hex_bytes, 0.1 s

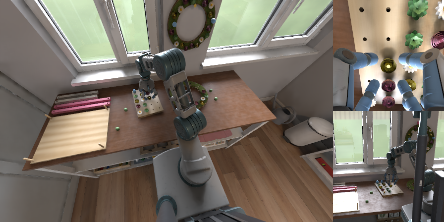R -137 639 593, 0 100 0, -90 0 43, 58, tips 0 -39 157, 38 0 157, 0 39 157, -38 0 157. Base. Camera 1490, 0 82 57, 100 0 0

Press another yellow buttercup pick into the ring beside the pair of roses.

8017FF86A800800800AC480080C8007ED8008008007ED800814800800800800800
